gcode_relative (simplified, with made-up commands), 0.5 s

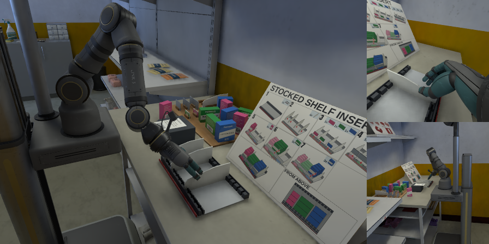R 324 -387 72, 61 -2 -79, 3 -100 5, 14, tips 13 26 105, 18 53 105, 3 53 106. Base. Camera 45 -867 495, 40 81 -44, 90 -43 3

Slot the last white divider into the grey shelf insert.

G91 G1 X62.9 Y84.7 Z34.1 A4.6 B3.0 C0.0 S14.0
